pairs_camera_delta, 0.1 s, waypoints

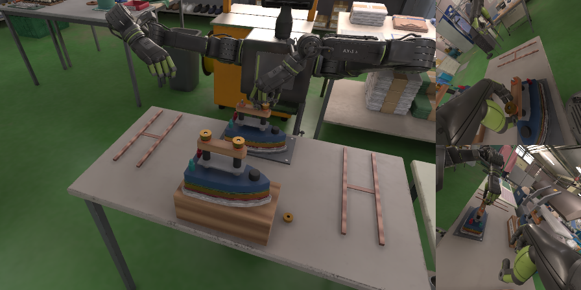R -170 -215 907, 20 78 60, 76 26 -59, 20, tips 16 22 106, 17 71 107, 6 44 74, -10 41 66, -22 39 59. L 157 -135 927, 1 76 64, 99 -8 7, 32, tips 15 -23 124, 24 -70 125, 6 -70 125, -10 -40 66, -21 -39 60. Base. Camera 667, 0 -77 -64

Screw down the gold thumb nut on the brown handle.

R: position x=+0 y=+0 z=+0 rotation rx=+0.0 ry=-0.1 rz=+0.2 grip=+1 thumb thumb_x=+0 thumb_y=+0 thumb_z=+0 index index_x=+1 index_y=+0 index_z=+1 middle middle_x=+0 middle_y=+0 middle_z=-1 ring ring_x=+0 ring_y=+0 ring_z=+0 little little_x=+0 little_y=-1 little_z=-1 | L: position x=+0 y=-1 z=+1 rotation rx=-0.4 ry=-21.3 rz=-17.5 grip=+1 thumb thumb_x=+0 thumb_y=+0 thumb_z=+0 index index_x=-1 index_y=-1 index_z=-1 middle middle_x=-1 middle_y=+0 middle_z=+1 little little_x=+0 little_y=+0 little_z=+0 | base forward=-1 left=-1 turn_left=+0.0
